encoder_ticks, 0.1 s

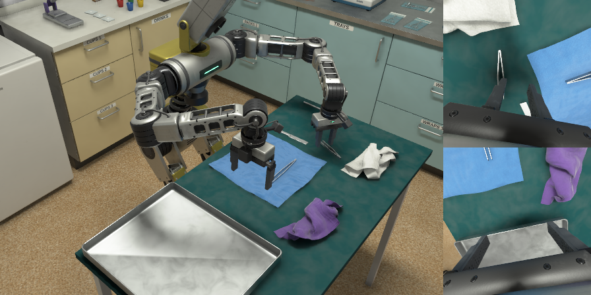R joints 102 47 -86 84 97 -104 -51, 494 -271 181, 0 0 -100, 100 -2 0, 110. L joints 90 34 -93 84 90 -88 16, 506 164 51, -1 0 -100, -57 -83 0, 40. Torso joints 360. Base. Camera 1016 -1039 1003, -50 61 -62, 77 64 1
3211,2584,1066,3004,3153,870,1467,110,3072,2434,995,3005,3077,1048,2228,40,360,0,0,2048

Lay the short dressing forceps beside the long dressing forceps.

3211,2584,1066,3003,3153,869,1467,110,3068,2458,999,2989,3074,1047,2274,40,360,0,0,2048
